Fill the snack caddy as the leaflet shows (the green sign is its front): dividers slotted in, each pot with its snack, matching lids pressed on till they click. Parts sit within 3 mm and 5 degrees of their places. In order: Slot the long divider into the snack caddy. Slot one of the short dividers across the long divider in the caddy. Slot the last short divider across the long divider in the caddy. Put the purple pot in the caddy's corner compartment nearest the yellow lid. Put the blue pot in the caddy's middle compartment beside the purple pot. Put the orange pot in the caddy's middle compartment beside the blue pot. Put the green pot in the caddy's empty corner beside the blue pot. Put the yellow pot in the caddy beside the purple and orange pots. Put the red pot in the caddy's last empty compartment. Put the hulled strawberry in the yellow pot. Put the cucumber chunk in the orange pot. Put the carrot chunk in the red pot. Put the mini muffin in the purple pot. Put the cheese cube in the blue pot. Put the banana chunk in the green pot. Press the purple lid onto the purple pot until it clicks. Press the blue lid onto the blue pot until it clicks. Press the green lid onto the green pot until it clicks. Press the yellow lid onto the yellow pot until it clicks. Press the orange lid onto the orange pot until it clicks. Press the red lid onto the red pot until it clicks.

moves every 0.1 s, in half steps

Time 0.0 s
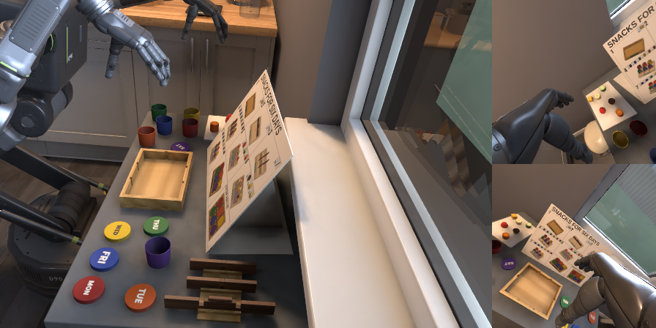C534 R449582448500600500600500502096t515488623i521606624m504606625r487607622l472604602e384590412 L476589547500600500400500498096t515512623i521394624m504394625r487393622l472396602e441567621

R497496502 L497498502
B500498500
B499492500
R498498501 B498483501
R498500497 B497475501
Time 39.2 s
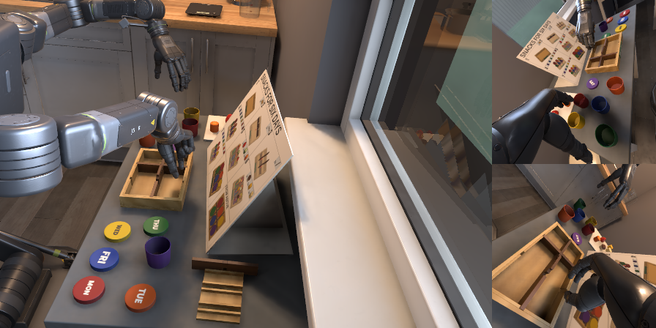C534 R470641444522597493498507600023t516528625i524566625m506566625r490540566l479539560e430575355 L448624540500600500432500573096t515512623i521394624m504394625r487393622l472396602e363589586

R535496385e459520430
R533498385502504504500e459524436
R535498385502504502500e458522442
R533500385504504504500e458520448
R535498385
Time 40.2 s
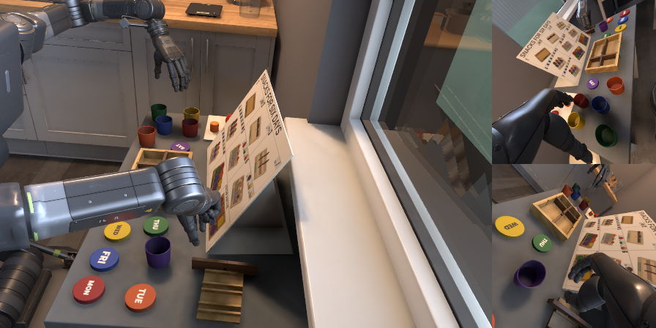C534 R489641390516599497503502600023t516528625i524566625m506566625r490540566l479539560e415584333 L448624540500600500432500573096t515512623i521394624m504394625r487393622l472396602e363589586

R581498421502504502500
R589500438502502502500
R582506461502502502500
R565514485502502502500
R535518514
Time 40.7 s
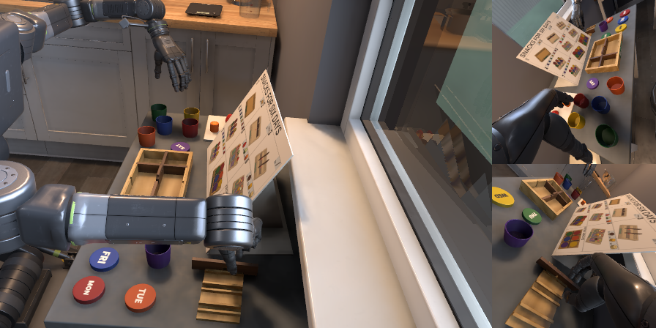C534 R508643377514599500505499600023t516528625i524566625m506566625r490540566l479539560e427589348 L449624540500600500432500573096t515512623i521394624m504394625r487393622l472396602e363588586

R513516535
R499508530
hold
R498498500
hold
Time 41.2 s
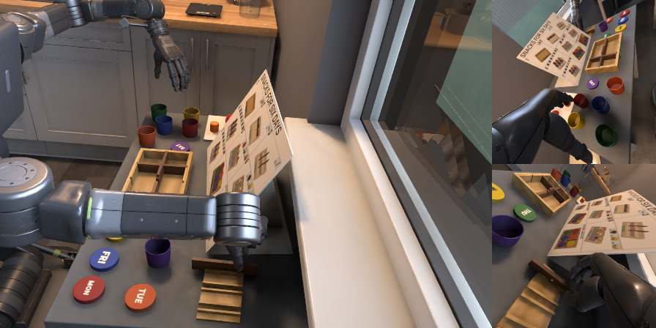C534 R510645381514599500505500600023t516528625i524566625m506566625r490540566l479539560e429590351 L448624540500600500432500573096t515512623i521394624m504394625r487393622l472396602e362588586

hold
R498520500500502500500
R498538502e502514504
R498542502e502514506
R500524500
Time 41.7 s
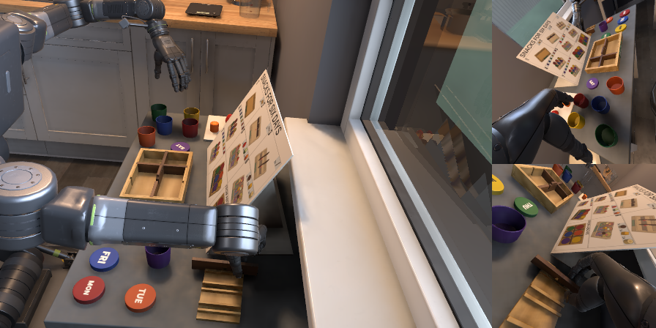C534 R510652382514599499506500600023t516528625i524566625m506566625r490540566l479539560e430592352 L448624540500600500432500573096t515512623i521394624m504394625r487393622l472396602e362589586

hold
hold
R496498500
hold
hold
Rt500509499i498497500m498495499
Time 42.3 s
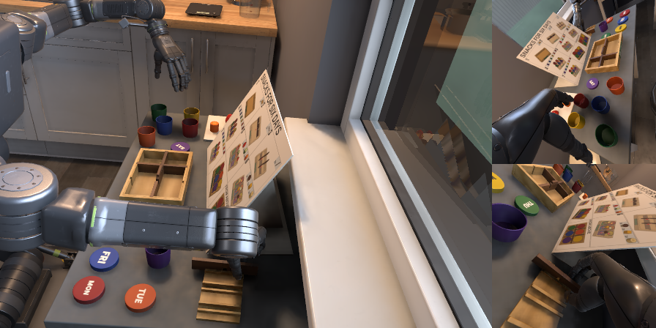C534 R510652382514599499506500600023t516528625i524566625m506566625r490540566l479539560e430593352 L448624540500600500432500573096t515512623i521394624m504394625r487393622l472396602e362589586

Rt500511498i498493498m498493497
Rt501511498m499493497
Rt502510498i499493498m500494497
Rt502509498i499493498m500494497
Rt501509498m500494497
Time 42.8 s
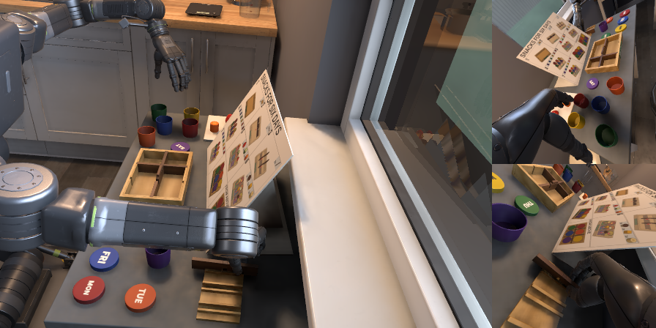C534 R510652382514599499506500600004t516539623i522558623m504558622r490540566l479539560e430593352 L448624540500600500432500573096t515512623i521394624m504394625r487393622l472396602e362589586

Rt500511497
Rt500512496
hold
Rt501512496i500494498
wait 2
R498484500
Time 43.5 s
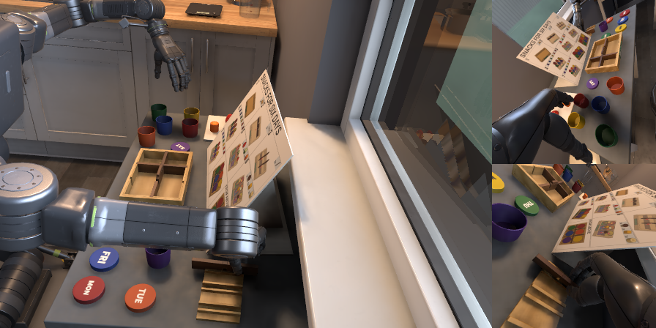C534 R510652382514599499506500600004t516539624i522558623m504558622r490540566l479539560e430593352 L448624540500600500432500573096t515512623i521394624m504394625r487393622l472396602e362589586

R498470494
R501454472
R496446454
R474436461504500498500
R443436484508498498500
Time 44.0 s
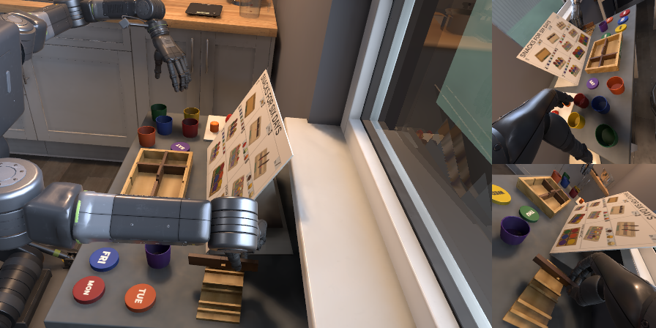C534 R507641376514599501506498600004t516540624i522558624m504558622r490540566l479539560e428588348 L449624540500600500432500573096t515512623i521394624m504394625r487393622l472396602e362589586

R411454510512498499500e426478407
R397478532512498501500e416488412
R399494560512498501500e429496433
R416500583512498501500e456504460
R434500601512498501500e477504481
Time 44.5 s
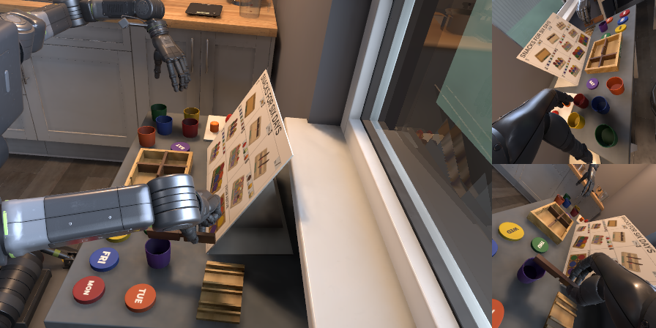C534 R486636388515598510504489599003t516540624i522558624m504558622r490540566l479539560e411585330 L448624540500600500432500573096t515512623i521394624m504394625r487393622l472396602e362588586

R445500608512498501500e492504494
R451498612512498499500e506502504
R455498612512498499500e514502511
R455498614512498499500e519502517
R455498614512498501500e525502521
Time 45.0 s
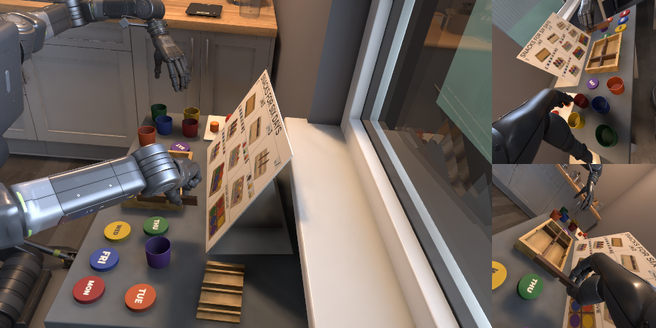C534 R474636416516597519503480598004t516540624i522558624m504558622r490540566l479539560e412586331 L448624540500600500432500573096t515512623i521394624m504394625r487393622l472396602e363589586

R455500612512498499500e529500525
R455504610512498499500e533500531
R460508600512498499500e533500533
R464514589510498498500
R473528563508500500500
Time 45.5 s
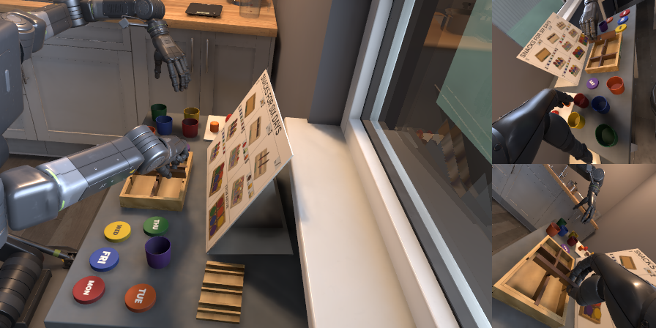C534 R465639441516595528501472596004t516540624i522558624m504558622r490540566l479539560e420586338 L448624540500600500432500573096t515512623i521394624m504394625r487393622l472396602e363588586

R484530537506500498500
R491524514
hold
hold
hold
hold
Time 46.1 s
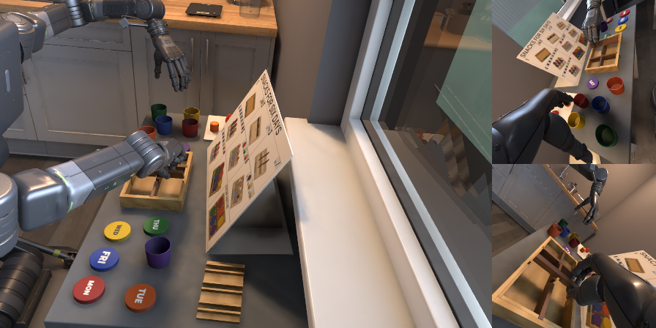C534 R464643445517594529501470595004t516540624i522558624m504558622r490540566l479539560e422588341 L448624540500600500432500573096t515512623i521394624m504394625r487393622l472396602e363588586

R500496498496494504500
R502496498494488506500
R500498498
R498504498498496500500
R496504498
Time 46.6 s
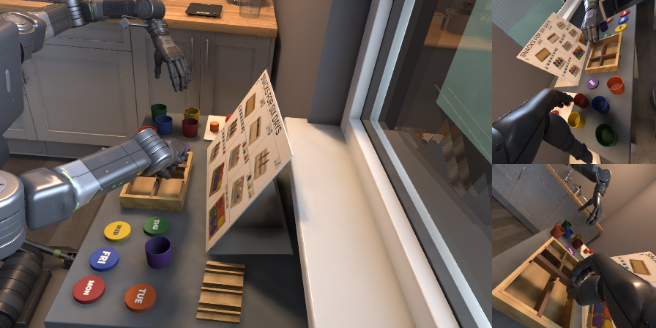C534 R464643445513595527497473596004t516540624i522558624m504558622r490540566l479539560e423589342 L448624540500600500432500573096t515512623i521394624m504394625r487393622l472396602e363588586

R496506496500500496500
R496504496500498496500
R496504496
R494502498500498500500
R494502500500498502500
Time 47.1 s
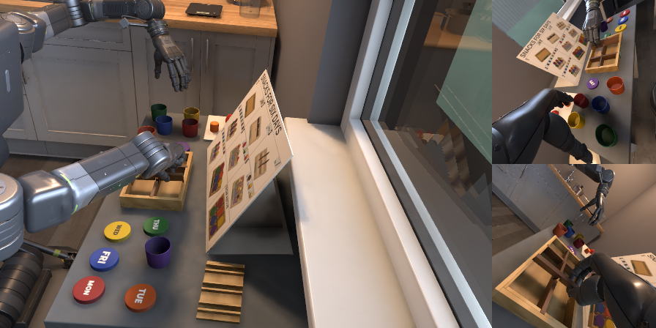C534 R463645444514595527495473596003t516540624i522558624m504558622r490540566l479539560e423590342 L448624540500600500432500573096t515512623i521394624m504394625r487393622l472396602e363588586

R496502500500498504500
R498502498500500506500
R498502496496504506500
R498500496492506504500
R498498500486504501500e513464517
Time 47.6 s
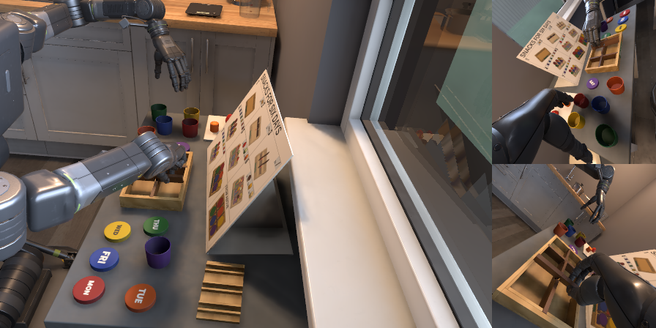C534 R463645444511596525498475597004t516540624i522558624m504558622r490540566l479539560e423589343 L448624540500600500432500573096t515512623i521394624m504394625r487393622l472396602e362588586

R500498502480500499500
R500498506478500501500
R500500506476500501500
R500502508474500501500
R500504508472498499500
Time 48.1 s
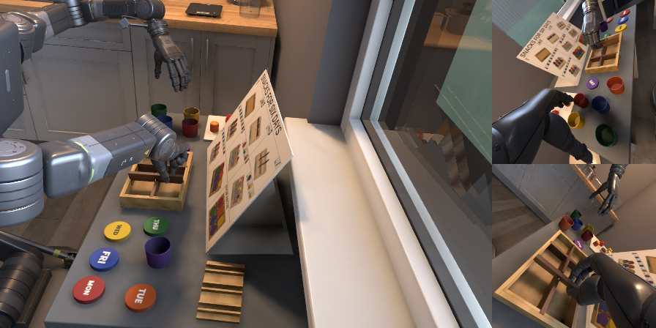C534 R464646445510599506498494600004t516540624i522558623m504557622r490540566l479539560e428579350 L448624540500600500432500573096t515512623i521394624m504394625r487393622l472396602e362588586

R500504508472500497500
R500504508474500497500e520458551
R500506506480500499500
R500506506
R498504502496500500500
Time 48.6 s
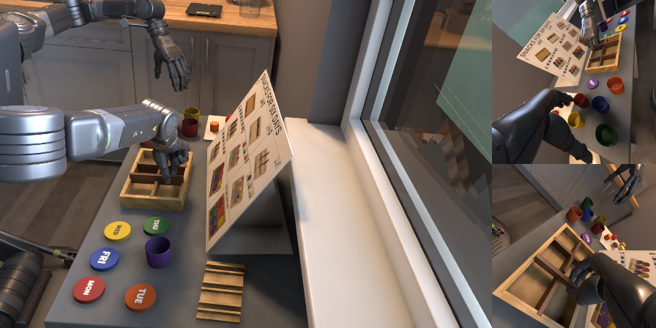C534 R464648446511599488497512599004t516539624i522558623m504557621r490540566l479539560e433572360 L448624540500600500432500573096t515512623i521394624m504394625r487393622l472396602e363588586

R496500500
R496500498502500500500
R496500494504500500500
R498500494
R502500496
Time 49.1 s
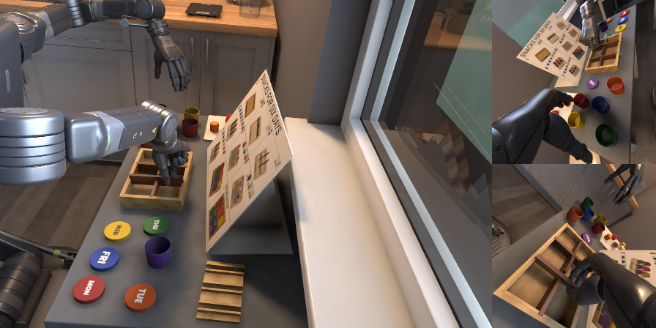C534 R463648446511599489498511599003t516539624i522558623m504557621r490540566l479539560e432573359 L448624540500600500432500573096t515512623i521394624m504394625r487393622l472396602e363588586

R500502498
R498506500
R498510500
R498510500
R498510498
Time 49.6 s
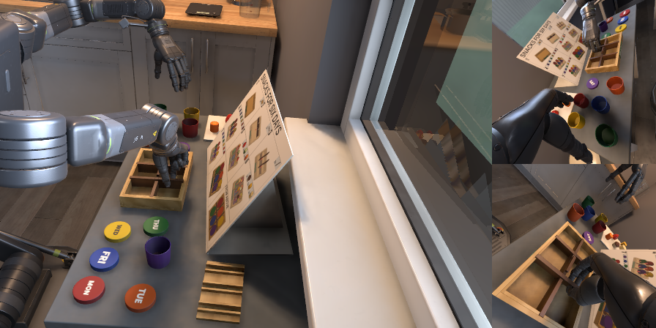C534 R464651446511599489498511599004t516539624i522558623m504557621r490540566l479539560e433574360 L448624540500600500432500573096t515512623i521394624m504394625r487393622l472396602e363588586

R498508498
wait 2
Rt501510496i499495498m500496498
Rt500504498i500498499m500498499
Rt500499500i500501500m500501500
Rt500499500
Rt500499500i500502500m500502500
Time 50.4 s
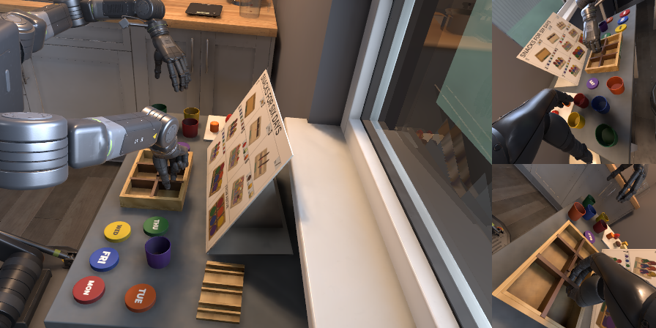C534 R464652446511599489498511599007t516537624i522559624m504559622r490540566l479539560e433575360 L448624540500600500432500573096t515512623i521394624m504394625r487393622l472396602e363588586

R500496498t500498500i500502500m500502500
R500482498t500495500i500505500m500505500
R500464494502500502500t499486500i501512501m501513502
R499458470t499481500i501518502m501519503
R503462440504500502500t499479501i501521502m501521503e472492449
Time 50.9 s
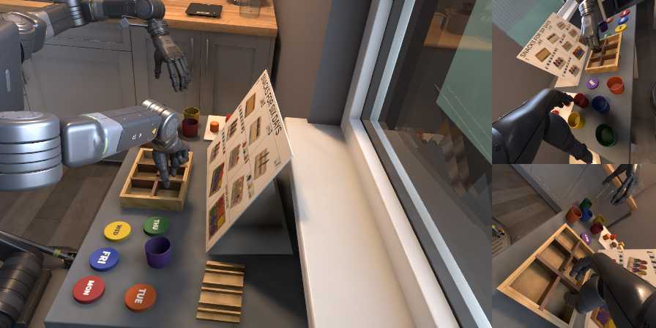C534 R464646443510599490498511599039t515521624i523576625m505576624r490540566l479539560e432573358 L448624541500600500432500573096t515512623i521394624m504394625r487393622l472396602e363588586

R506472408506502504500t500482501i501518501m501518502e459502428
R509480388506502506500t500489500i501509500m501510501e449514418
R509484378506504508500i500502500m501503500e442522415
R509486376506502508500i500498500m500499500e441526423
R509488378508502506500t500499500m500498500e441520433
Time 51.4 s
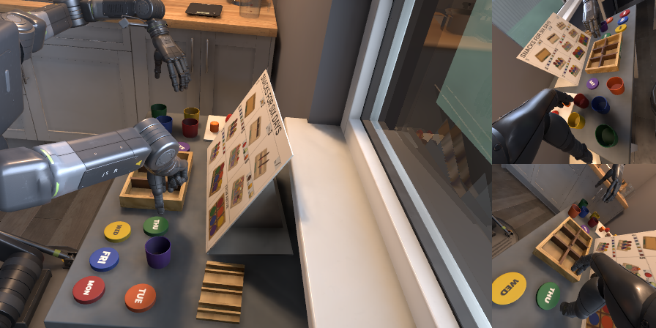C534 R466642416505600495499505600065t515507624i524587626m506588625r490540566l479539560e419576338 L448624540500600500432500573096t515512623i521394624m504394625r487393622l472396602e362588586

R509490378506502506500
R509490384506504506500
R508494398506502506500
R505502418
R504506442502500504500
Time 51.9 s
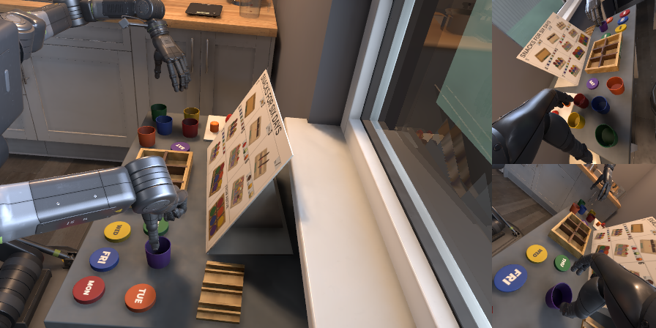C534 R468641392501600500501500600065t515507625i524587626m506587626r490540566l479539560e407581327 L448624540500600500432500573096t515512623i521394624m504394625r487393622l472396602e362588586

R501506468
hold
R498498498
hold
hold
R498520500t500504500i500496500m500495500e500500500
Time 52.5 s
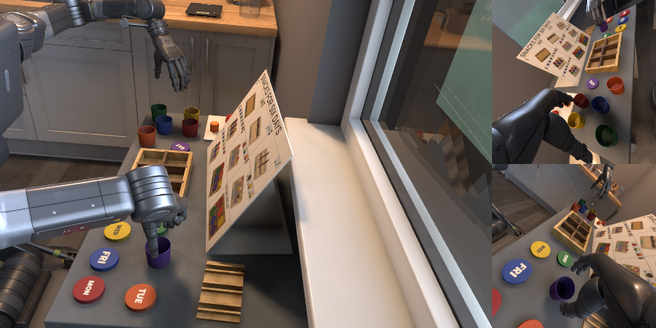C534 R468642389500600500501500600065t515507625i524586626m506587626r490540566l479539560e406582326 L448624540500600500432500573096t515512623i521394624m504394625r487393622l472396602e363588586

R496538500
R496538500t500504500m500495500
R498522500t500504500i500496500m500495500
R498508500500502498500t500504500i500496500m500495500
R498502500t500504500i500496500m500494500
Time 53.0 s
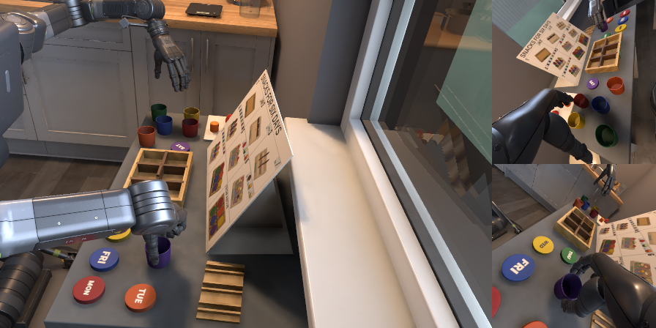C534 R468648389500600500501500600051t515513625i524580626m506578626r490540566l479539560e407584327 L448624540500600500432500573096t515512623i521394624m504394625r487393622l472396602e363588586

Rt500504500i500495500m500494500
Rt500504500i500495500m500494500
Rt500499500i500494500m500500499
Rt500500499i500499499m500498499
Rt500506499i500498499m500497499r500500499l500500499
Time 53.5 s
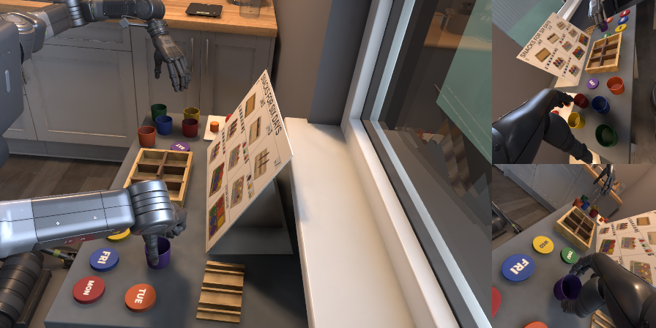C534 R468649389500600500501500600047t515513624i524575625m506574625r490540566l479539560e406584326 L448624540500600500432500573096t515512623i521394624m504394625r487393622l472396602e363588586

Rt500512499i500497499m500494499r500500497l501500497
Rm500495499
Ri499496500r500500497l501501497
Rt501509499r500500497l501500497
R498490498l500500498
